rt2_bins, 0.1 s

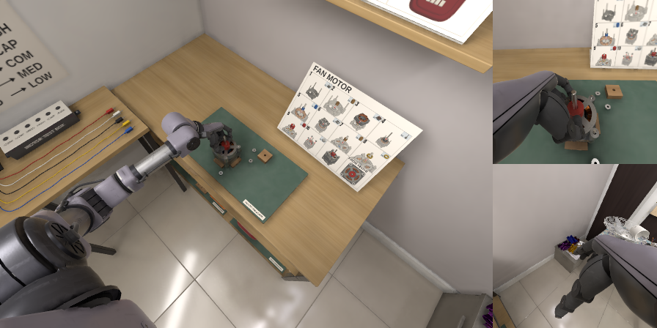R 403 -362 246, 31 13 -94, 38 -92 0, 96, tips 15 -12 123, 26 105 124, 5 106 125, -16 106 122, -40 102 103. L 483 409 95, 9 -49 -87, -93 -35 11, 15, tips 16 -25 108, 23 -65 109, 5 -45 63, -12 -43 56, -28 -40 51. Base. Head 43 63. Camera 206 43 833, 33 31 -89, 68 -73 0

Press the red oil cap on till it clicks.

0 128 128 128 128 128 128 0 128 128 128 128 128 128 128 128 128 128 128 128 128 128 128 128 128 127 128 128 128 255 128 128 128 128 128 128 128 128 128 128 128 128 128 128 128 128 128 128 128 128
